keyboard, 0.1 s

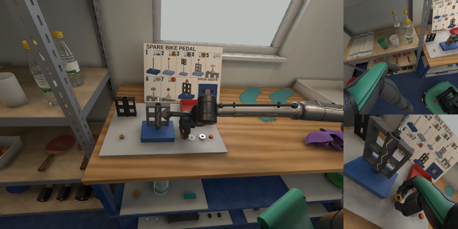R 79 409 390, 0 100 -1, -10 1 99, 17, tips 16 31 124, 24 64 125, 7 61 125, -10 43 56, -22 42 51. L -463 79 47, 40 91 -14, 33 -29 -90, 96, tips 15 12 123, 21 -106 124, 4 -106 125, -13 -107 122, -28 -104 102. Base. Head -28 32. Camera 1287, 4 63 78, 100 -7 0

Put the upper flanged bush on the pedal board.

R> f1 x15
